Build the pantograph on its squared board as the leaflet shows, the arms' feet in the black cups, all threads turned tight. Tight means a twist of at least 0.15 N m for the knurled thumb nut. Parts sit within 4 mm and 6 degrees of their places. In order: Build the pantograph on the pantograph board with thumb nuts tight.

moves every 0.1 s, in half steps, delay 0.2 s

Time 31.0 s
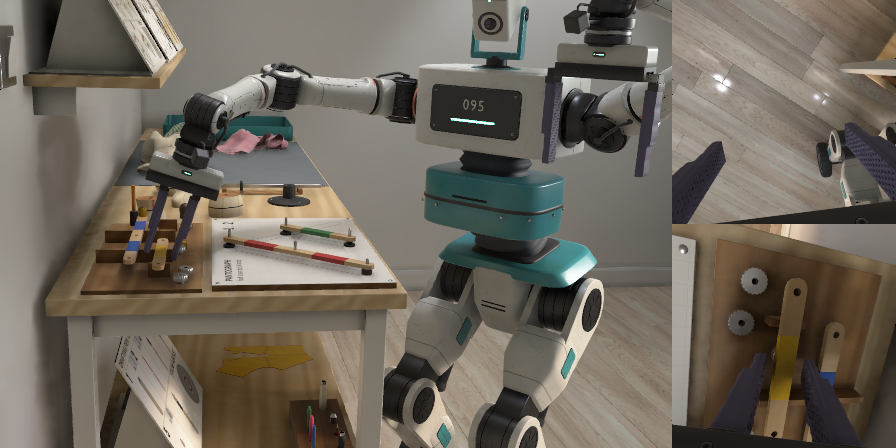C514 R420607600470595495406469484038e467535673 L592550539500600500423500564128e657505571

hold
hold
hold
hold
hold
hold
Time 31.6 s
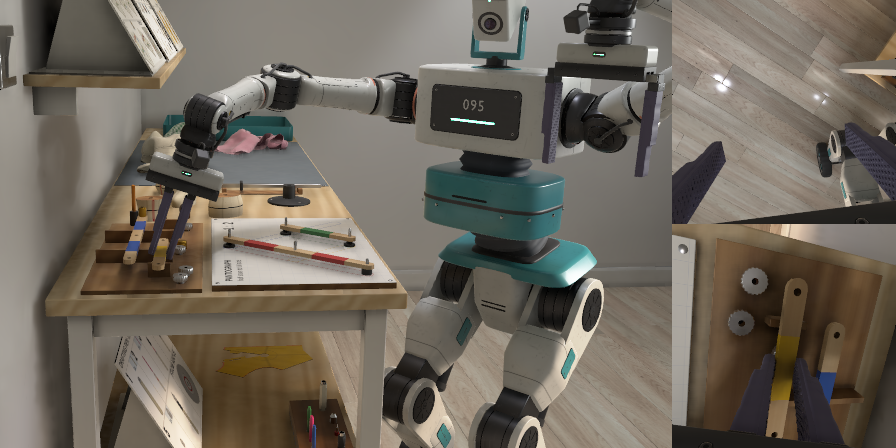C514 R420607600470595495406469484020e467535674 L592550539500600500423500564128e657505571

hold
R514488505500504500500
R533478511500510500500
R558478526500520500500
R582486538500530500500
R597492545501536499500e494466530
R604492549501538499500e497472521
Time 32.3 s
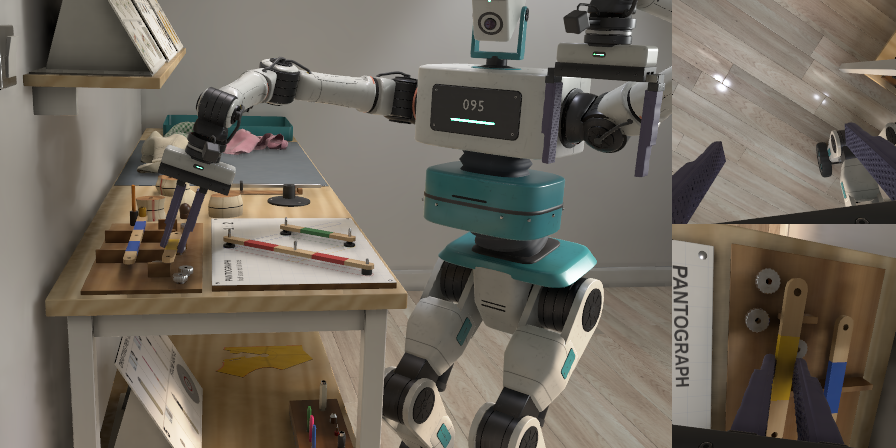C514 R427604603469595497405469492020e466532678 L592550539500600500423500564128e657504571

R607492549501540499500e499480513
R610494549503540497500e502482507
R610492549503540497500
R608492551501540499500
R607492549501540499500
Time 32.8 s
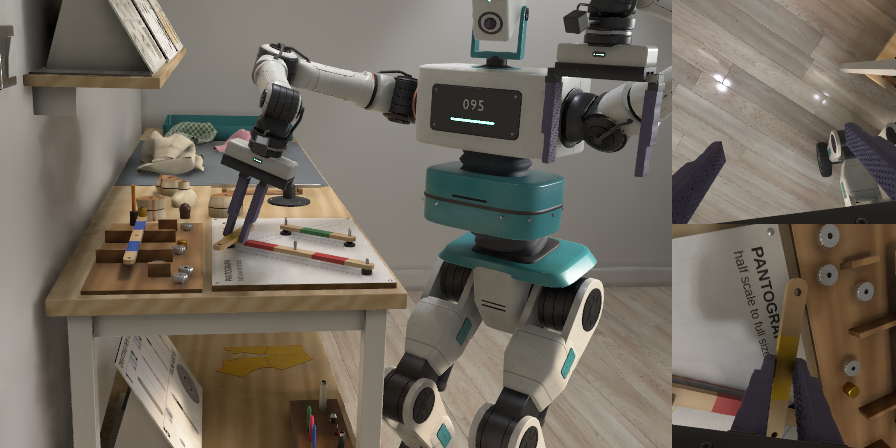C514 R455601616469595507408468525020e464525684 L592550539500600500423500564128e657504571

R608492548501538499500
R604494544503536497500
R592498539503534497500e511486483
R566508528501524499500
R540514518501514499500
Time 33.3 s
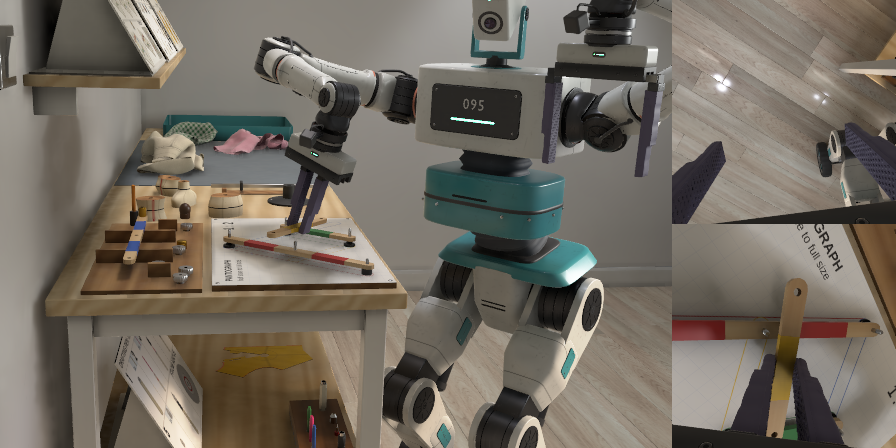C514 R484599629474595517423469555020e466522682 L592550539500600500423500564128e657504571

R519512509500508497500
hold
R501500499
hold
hold
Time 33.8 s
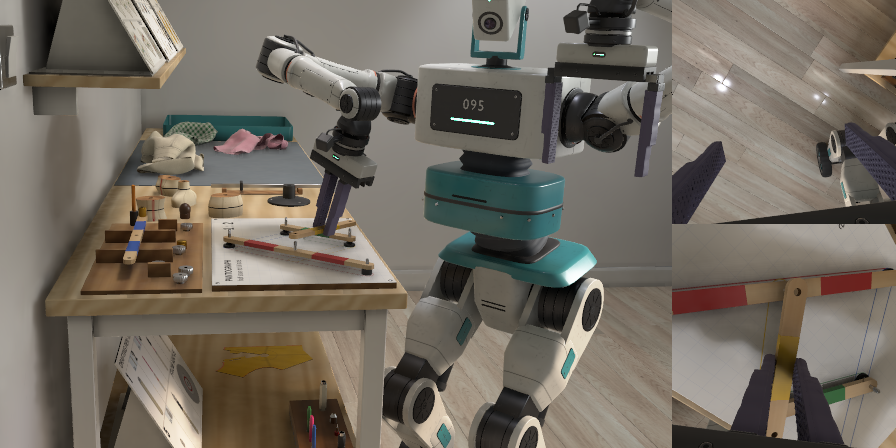C514 R493601634477595521431469565020e467521680 L592550539500600500423500564128e657504571

hold
R500502500
R500504500
R500508500
R500510500
R500510500500498500500
R500508500
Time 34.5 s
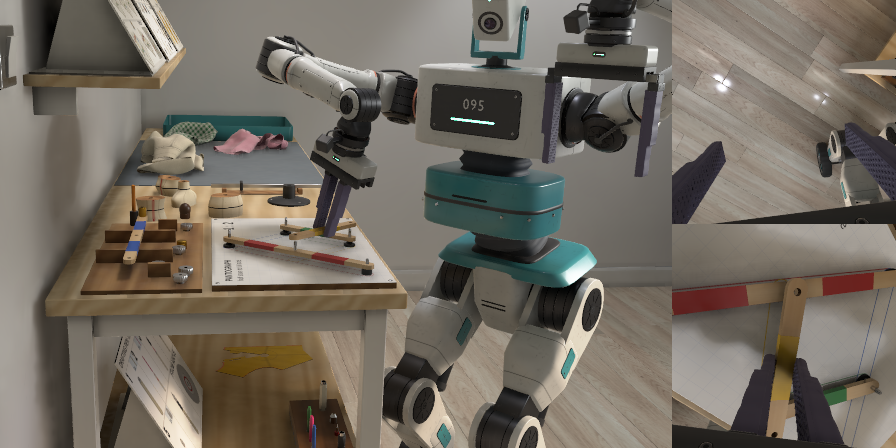C514 R494602633477595521430469565020e467522680 L592550539500600500423500564128e657504571

R500508500
R500510500
R500510500
R500508500
R500508500
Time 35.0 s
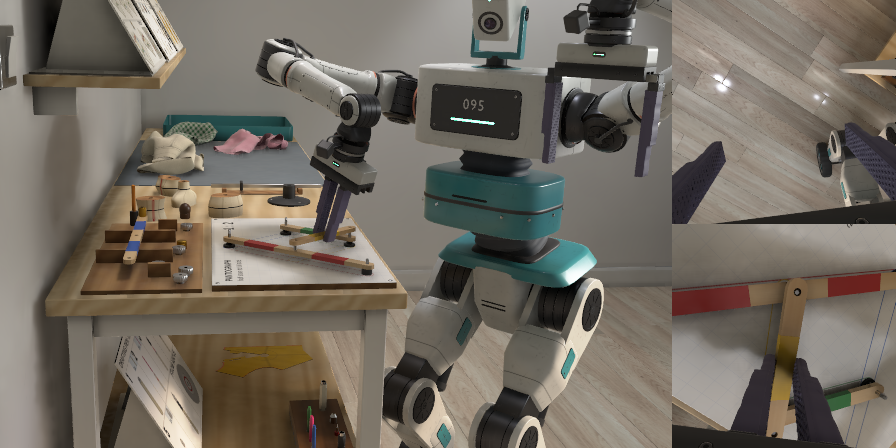C514 R494605633477595521430469564020e467523679 L592550539500600500423500564128e657504571

R500508500
R500508500
hold
hold
hold
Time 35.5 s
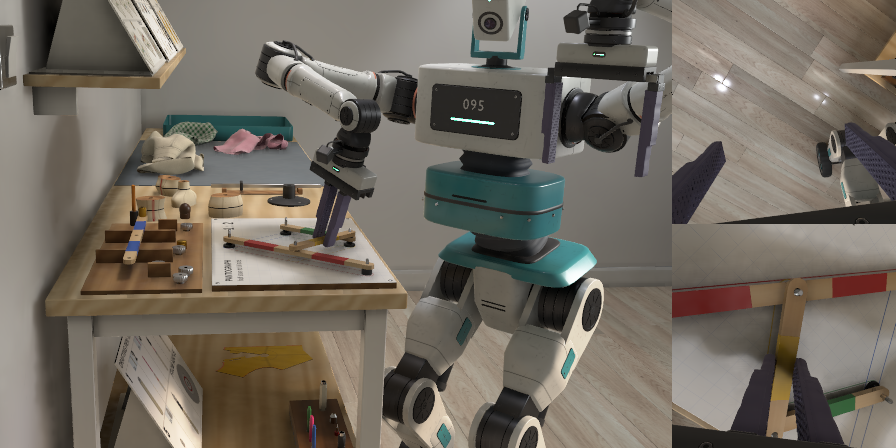C514 R494607633477595521430469564020e467524679 L592550539500600500423500564128e657504571

R500500500500500500510
R500500500500500500508
hold
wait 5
R501480496
R498462490500498500510
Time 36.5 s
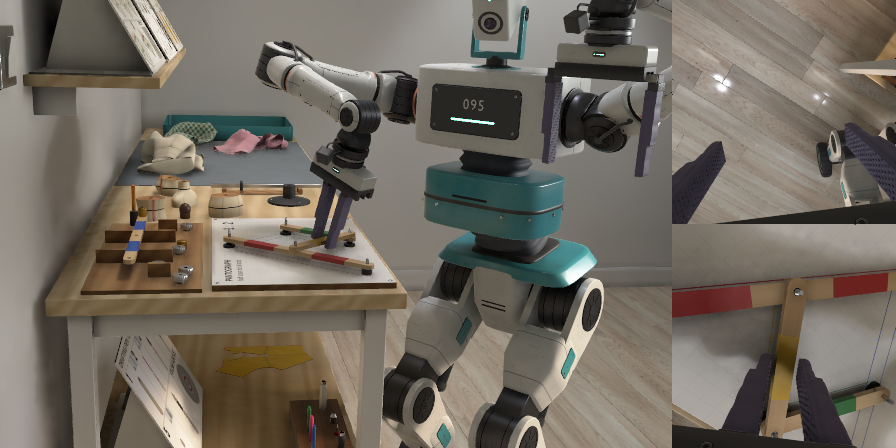C514 R494607633477595521430469564028e467524679 L592550539500600500423500564128e657504571

R467462483500486500500
R430472479500474500500
R403486479499466501500
R389496479499462501500
R385500481499462501500
